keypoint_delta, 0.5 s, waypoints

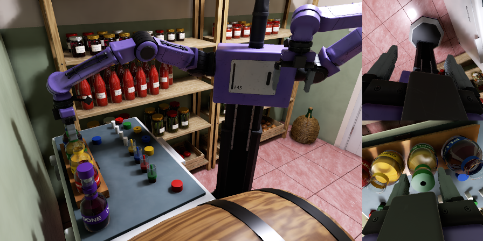R -441 497 826, 0 100 0, -52 0 86, 58. L 374 283 777, 0 100 0, -98 0 18, 94. Base. Camera 1522, 0 47 88, 100 0 0

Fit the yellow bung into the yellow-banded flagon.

R511440514499500500501500501 L500500500 B500500500
